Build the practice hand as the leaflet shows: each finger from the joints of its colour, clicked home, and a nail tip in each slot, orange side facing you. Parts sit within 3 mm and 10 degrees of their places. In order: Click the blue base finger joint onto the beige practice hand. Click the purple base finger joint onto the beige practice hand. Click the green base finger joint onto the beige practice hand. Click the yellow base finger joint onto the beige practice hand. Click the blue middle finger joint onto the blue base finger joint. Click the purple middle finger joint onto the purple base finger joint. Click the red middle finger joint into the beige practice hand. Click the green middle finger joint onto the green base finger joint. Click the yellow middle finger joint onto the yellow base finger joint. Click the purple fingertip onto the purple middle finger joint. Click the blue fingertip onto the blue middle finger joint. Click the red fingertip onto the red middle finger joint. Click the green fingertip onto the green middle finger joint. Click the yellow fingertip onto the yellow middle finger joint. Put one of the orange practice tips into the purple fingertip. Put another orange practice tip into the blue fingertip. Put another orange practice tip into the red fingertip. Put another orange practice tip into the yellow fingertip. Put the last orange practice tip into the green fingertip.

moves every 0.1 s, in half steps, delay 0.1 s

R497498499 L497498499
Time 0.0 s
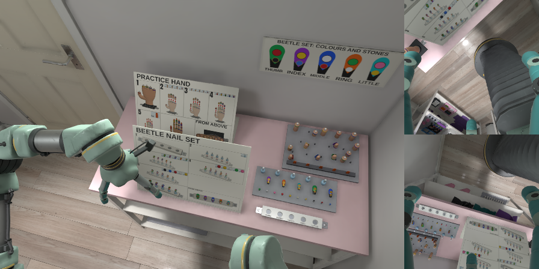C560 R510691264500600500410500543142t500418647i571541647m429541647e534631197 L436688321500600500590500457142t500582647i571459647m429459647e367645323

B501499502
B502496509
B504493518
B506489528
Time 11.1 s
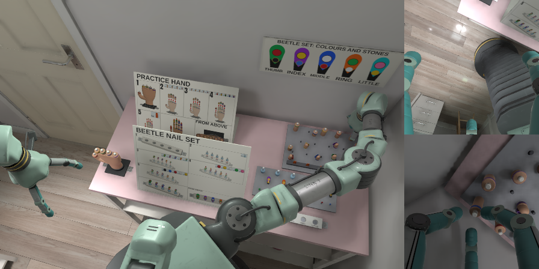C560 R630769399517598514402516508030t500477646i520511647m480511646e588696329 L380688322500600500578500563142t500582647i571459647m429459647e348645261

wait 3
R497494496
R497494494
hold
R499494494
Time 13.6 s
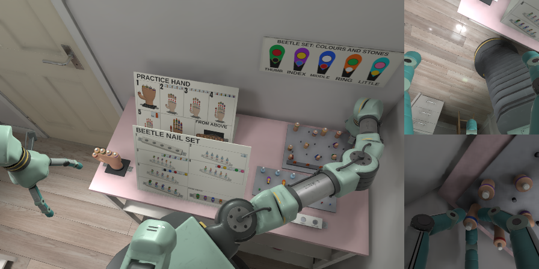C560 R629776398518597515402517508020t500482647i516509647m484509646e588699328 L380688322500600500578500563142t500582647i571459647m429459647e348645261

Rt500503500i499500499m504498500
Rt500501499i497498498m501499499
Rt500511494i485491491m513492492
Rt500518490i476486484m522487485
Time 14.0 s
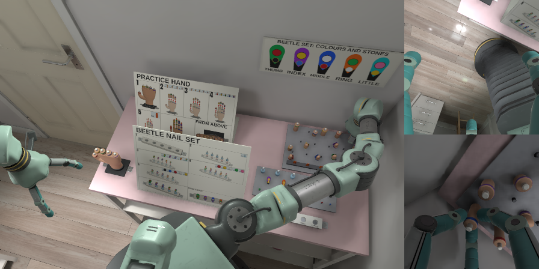C560 R629776398518597515402517508017t500484647i514508647m485508647e588699328 L380688322500600500578500563142t500582647i571459647m429459647e348645261

Rt500519490i476486484m522487485
R499492496t500518491m522488486
R499476496t500517491e502498498
R497456496
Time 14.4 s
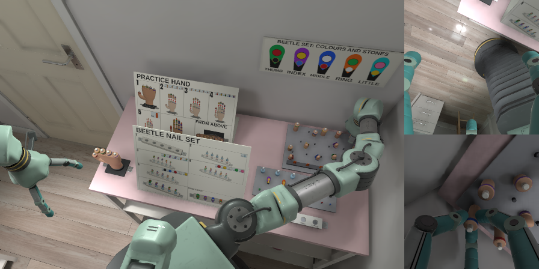C560 R629775398518597515402517508013t500486646i513507646m486508646e588699328 L380688322500600500578500563142t500582647i571459647m429459647e348645261

R489438496
R475430496
R450430494500494500500
R422432492500488500500
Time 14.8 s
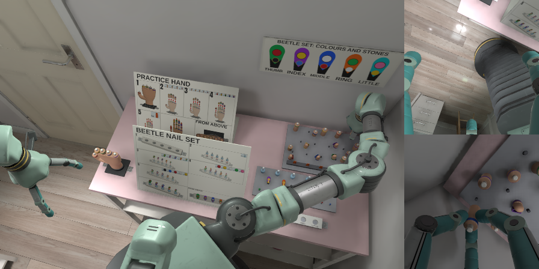C560 R627766398518597515402517508013t500486646i513507646m486508646e590695325 L380688322500600500578500563142t500582647i571459647m429459647e348645261

R391438491500480500500t500519489i475485482m525487483e516470457
R367442491500472502500t500522487i472483479m528485480e510472462
R352448489500468502500t500524485i469482476m530484477e508480472
R344452488500466502500e504478485
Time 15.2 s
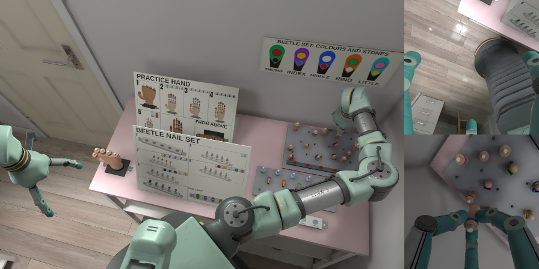C560 R608756397516597517402517496013t500486646i513507646m487508646e592689318 L380688322500600500578500563142t500582647i571459647m429459647e348645261

R342456488500464500500e500482498
R340456489500464500500e496484513
R340456489498464500500e494488523
R340456489498464502500
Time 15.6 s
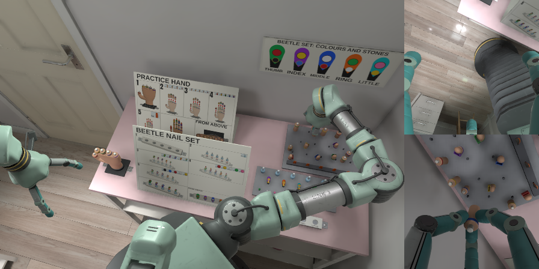C560 R582749396513597520405518475013t500487645i512507646m487508645e593685315 L380688322500600500578500563142t500582647i571459647m429459647e348645261

R342458488498464502500
R342456488500464502500
R342454486500466502500
R344450486500466502500e468504580
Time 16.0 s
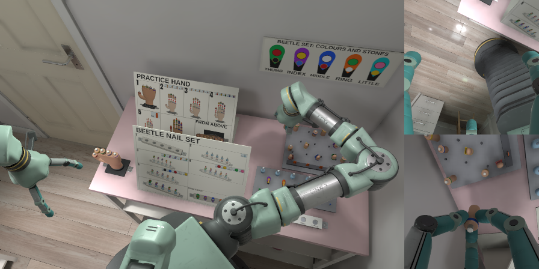C560 R554741394508597522412517456013t500487645i512507646m487508645e591683322 L380688322500600500578500563142t500582647i571459647m429459647e348645261

R346446484500464500500e458506592
R346440484500464500500e447514603
R347438482500464500500t500521488i472483479m528485480
R349434479498466502500t500523486i470482476m530484477
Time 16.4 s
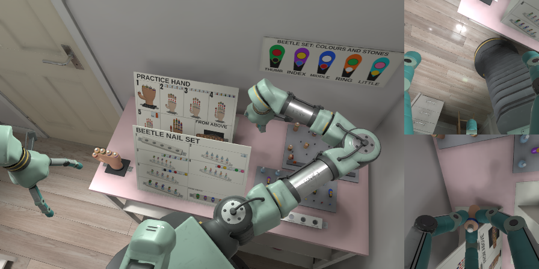C560 R528733392503597523423517439013t500487645i512507646m487508645e585684336 L380688322500600500578500563142t500582647i571459647m429459647e348645261

R353430477498464502500
R355426476498464500500
R355424476500464500500
R355424476500466500500e367490608
